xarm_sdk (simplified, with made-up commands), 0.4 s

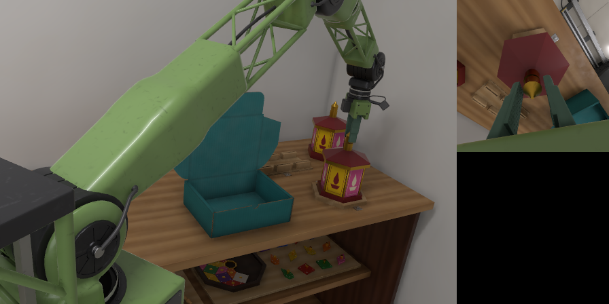R 1064 -149 201, 0 0 -100, -85 -52 0, 35. Base. Camera -297 -432 681, 82 43 -39, 50 -86 9
arm.set_servo_cartesian([1063.7, -148.9, 201.3, -179.9, -0.1, -58.5])
arm.set_gripper_position(286)
base.move(0.0, 0.0, 0.0)

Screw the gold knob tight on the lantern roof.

arm.set_servo_cartesian([1063.7, -149.0, 201.3, -179.9, -0.1, -20.1])
base.move(0.1, 0.0, 0.0)
